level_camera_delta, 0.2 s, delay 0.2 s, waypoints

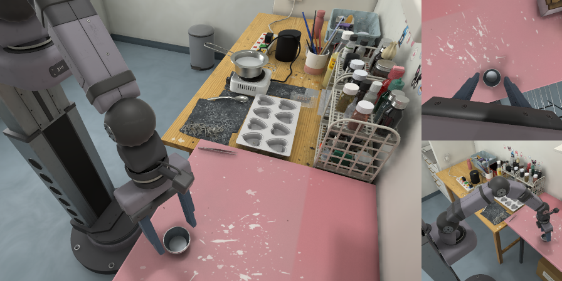R -79 510 242, 14 98 -15, -73 0 -68, 72. Camera 581, -1 71 71, 100 1 0

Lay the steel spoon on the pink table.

R517469572500500500496
